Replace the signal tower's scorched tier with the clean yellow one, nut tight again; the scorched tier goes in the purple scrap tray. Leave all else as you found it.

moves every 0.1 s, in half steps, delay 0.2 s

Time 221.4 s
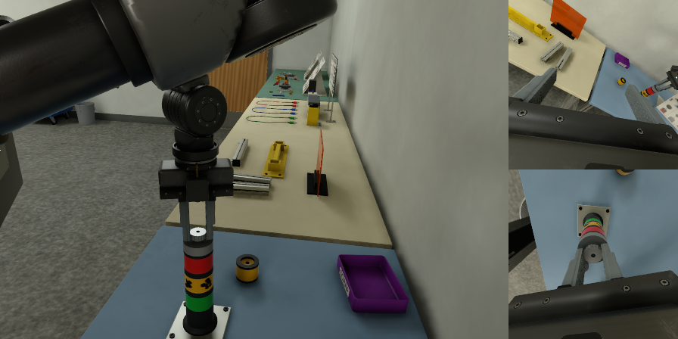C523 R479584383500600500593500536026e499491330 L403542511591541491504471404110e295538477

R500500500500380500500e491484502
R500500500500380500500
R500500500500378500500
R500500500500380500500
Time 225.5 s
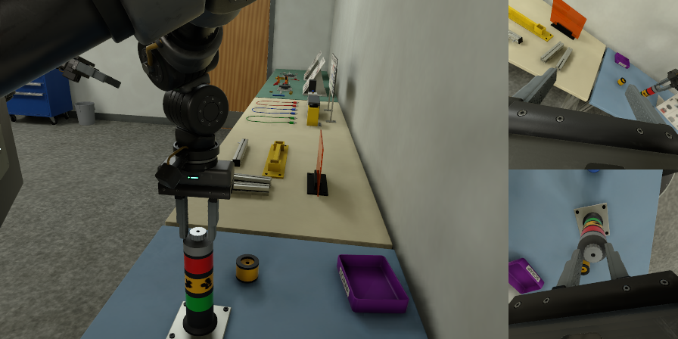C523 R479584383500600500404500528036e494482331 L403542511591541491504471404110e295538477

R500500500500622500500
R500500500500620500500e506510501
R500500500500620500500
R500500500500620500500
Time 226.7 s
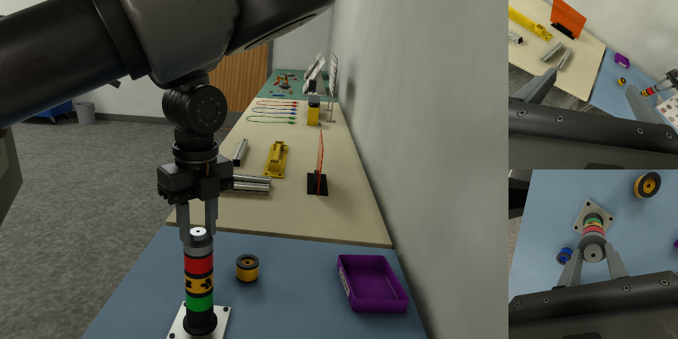C523 R479584383500600500591500542036e499491330 L403542511591541491504471404110e295538477

R498500500500618500500
R500500500500612500464e506512499
R500500498500572500500
R500500498500522500500
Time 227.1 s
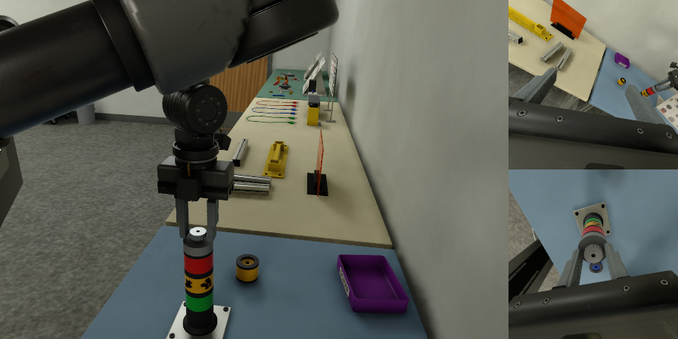C523 R479583383500600500594500465031e500494330 L403542511591541491504471404110e295538477

R500500500500458500500
R500500500500412500500
R500500498500386500500e492482500
R500500498500378500500
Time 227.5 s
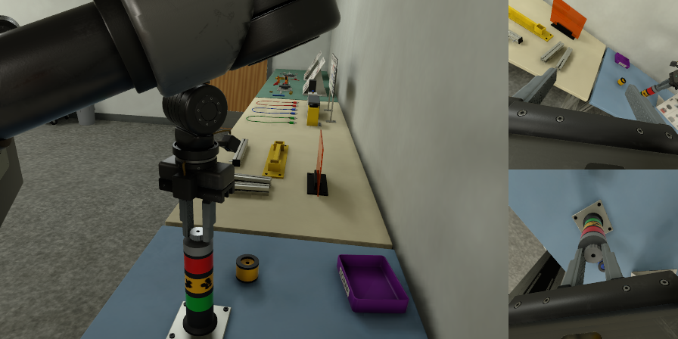C523 R479583383500600500598500478027e500493330 L403542511591541491504471404110e295538477

R500500498500380500500
R500500498500380500500
R500500498500380500500e491484504
R500500498500380500500
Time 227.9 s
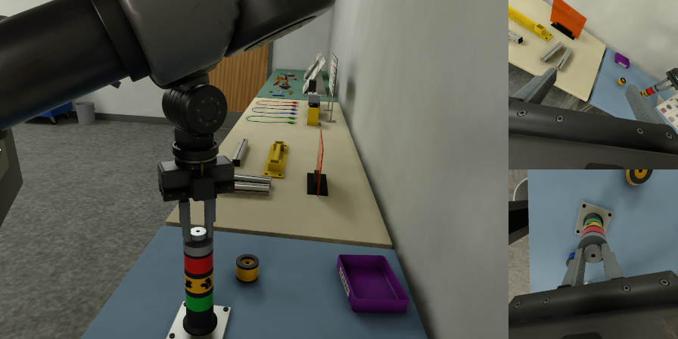C523 R479583383500600500583500556027e499491330 L403542511591541491504471404110e295538477

R500500498500380500500
R500500500500380500500
R500500500500378500500e488482506
R500500500500378500500
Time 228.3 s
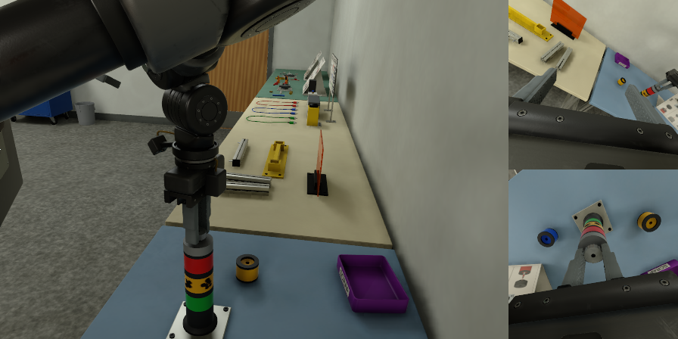C523 R479583383500600500517500599027e498488330 L403542511591541491504471404110e295538477

R500500500500380500500
R500500500500380500500
R500500500500380500500e488482506
R500500500500378500500
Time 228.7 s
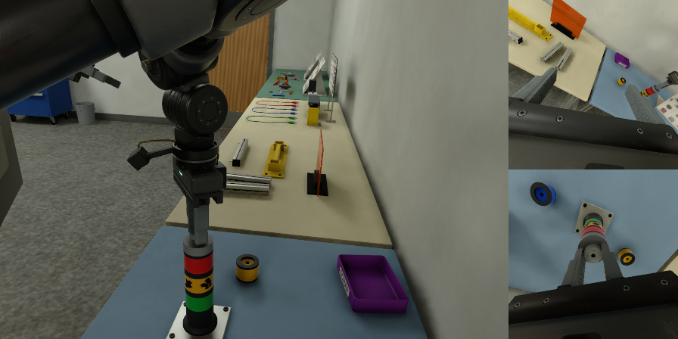C523 R479583383500600500440500580027e496485331 L403542511591541491504471404110e295538477

R500500500500380500500
R500500500500380500500
R500500500500378500500e489484504
R500500500500378500500
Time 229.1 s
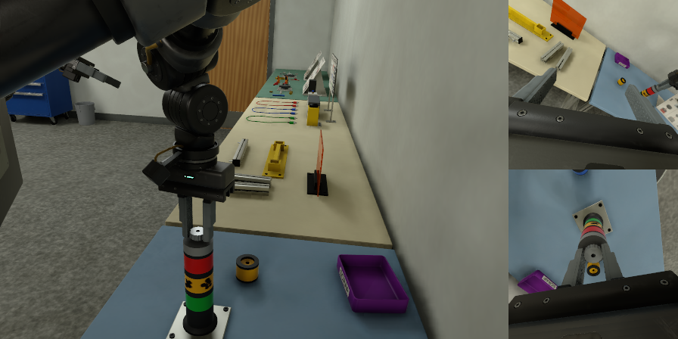C523 R479583383500600500401500512027e494482331 L403542511591541491504471404110e295538477

R500500500500378500500
R500500500500380500500e487482503
R500500500500380500500
R500500500500380500500
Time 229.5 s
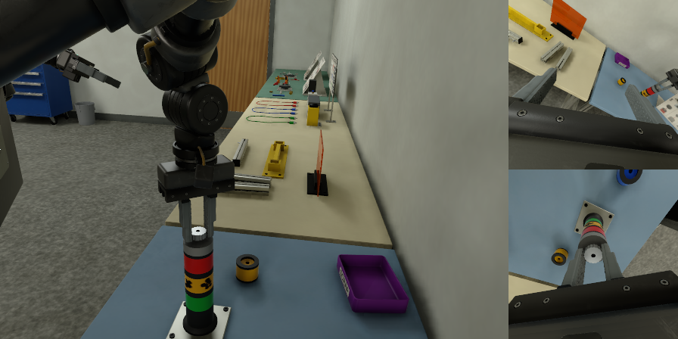C523 R479583383500600500423500436027e492479332 L403542511591541491504471404110e295538477

R500500500500380500500
R498500500500380500500e487484505
R498500500500380500500
R498500500500386500500
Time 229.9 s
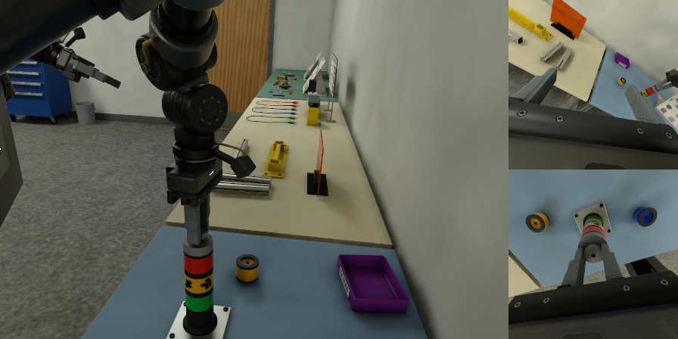C523 R479583383500600500493500400027e489476333 L403542511591541491504471404110e295538477

R498500500500424500500
R498500500500466500500
hold
hold
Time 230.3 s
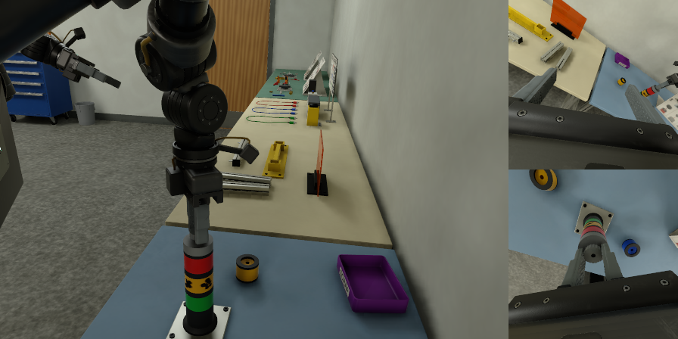C523 R479583383500600500545500411027e488475334 L403542511591541491504471404110e295538477

R498500500500502500510
R498500500500512500500
R500500500500548500500
R502500498500590500500e510508494
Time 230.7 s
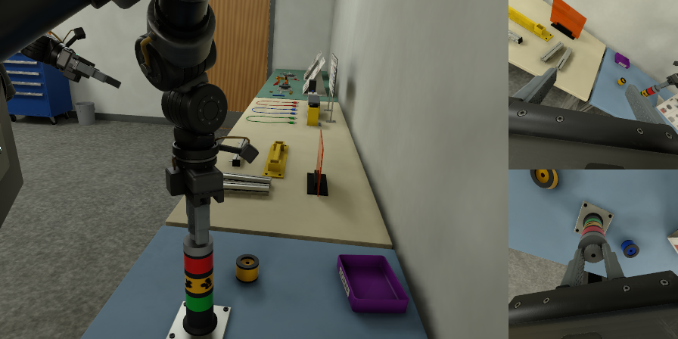C523 R479583383500600500544500410037e488475334 L403542511591541491504471404110e295538477

R502500500502614500500
R500500500502620500500
R500500500500622500500e512512494
R500500498500620500500
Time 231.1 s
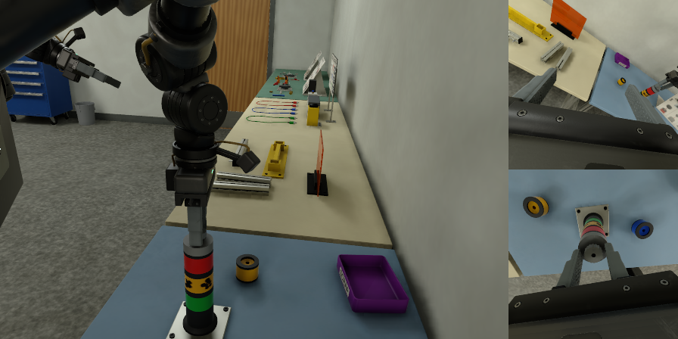C523 R479583383500600500478500402037e490477333 L403542511591541491504471404110e295538477

R500500500500620500500
R500500500500620500500
R500500500500622500500e509512496
R500500498500620500500
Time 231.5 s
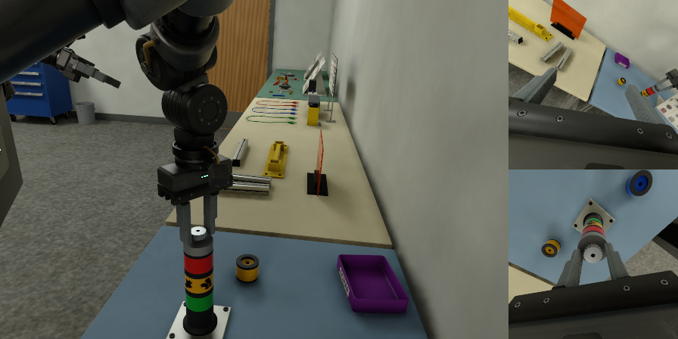C523 R479583383500600500414500448037e492480332 L403542511591541491504471404110e295538477

R500500500500620500500
R500500500500620500500e509512496
R500500500500620500500
R500500498500620500500
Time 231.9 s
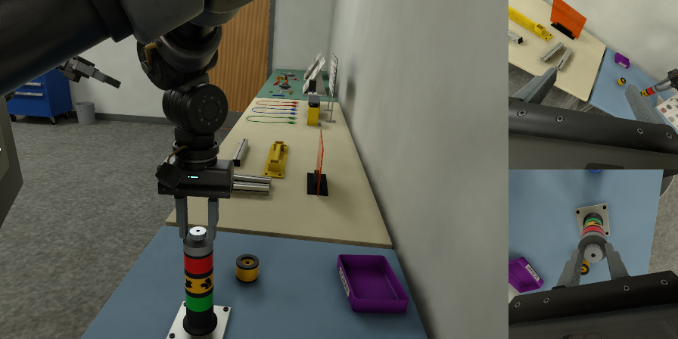C523 R479583383500600500404500527037e494483331 L403542511591541491504471404110e295538477

R500500500500620500500
R500500500500620500500e508512500
R500500500500620500500
R498500500500622500500
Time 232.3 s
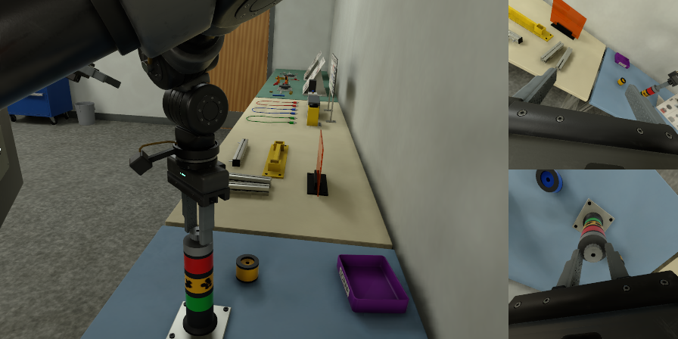C523 R479583383500600500453500588037e496485330 L403542511591541491504471404110e295538477

R498500500500622500500
R500500498500620500500e504512499
R502500498500620500500
R500500500500620500500
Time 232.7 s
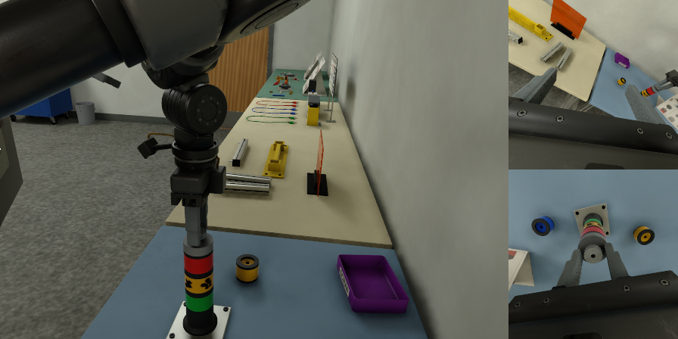C523 R479583383500600500532500595037e498488330 L403542511591541491504471404110e295538477

R500500500500622500500
R500500500498620500500e506512501
R500500500500620502500
R498500500500620500500e504508501
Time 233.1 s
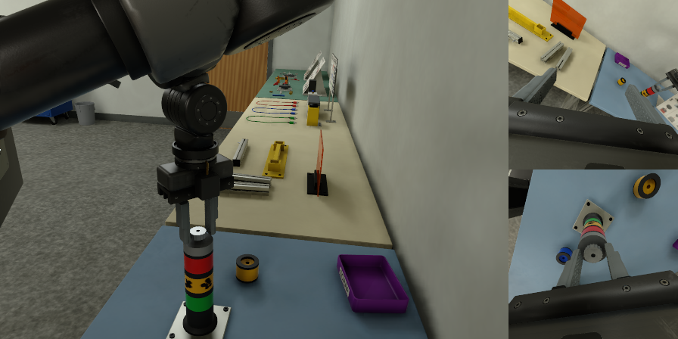C523 R479583383500600500591500542037e499491330 L403542511591541491504471404110e295538477

R500500498500620500500
R500500498500612500463
R500500500500572500500
R500500500500522500500
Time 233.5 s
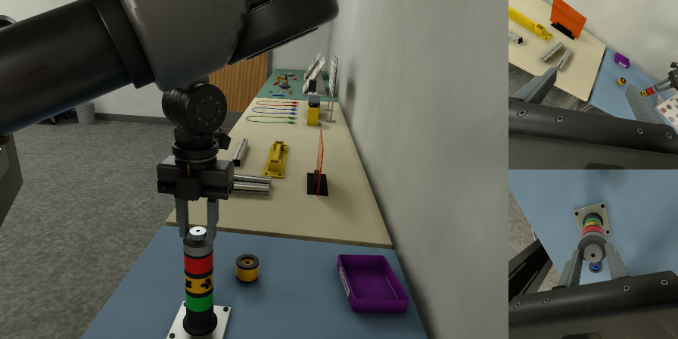C523 R479583383500600500594500465037e500493330 L403542511591541491504471404110e295538477

R500500500500458500500
R500500500500412500500e494484499
R500500500500386500500
R500500500500380500500
